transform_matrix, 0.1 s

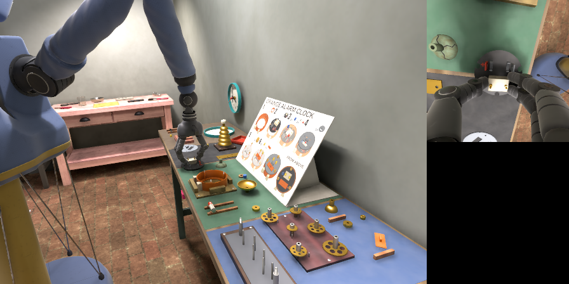R 280 -697 836, -2 2 -100, -61 79 3, 36, tips 0 -29 176, 15 29 178, -15 30 178. Base. Camera -760 -1134 1281, 90 29 -32, 29 -96 -6
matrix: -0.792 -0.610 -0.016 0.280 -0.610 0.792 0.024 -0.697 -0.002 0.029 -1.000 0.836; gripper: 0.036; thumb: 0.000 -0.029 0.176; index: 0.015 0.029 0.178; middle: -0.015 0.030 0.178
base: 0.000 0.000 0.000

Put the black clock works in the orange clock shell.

matrix: -0.838 -0.546 -0.015 0.277 -0.546 0.837 0.026 -0.700 -0.001 0.030 -1.000 0.855; gripper: 0.020; thumb: 0.000 -0.018 0.173; index: 0.015 0.020 0.176; middle: -0.015 0.020 0.176
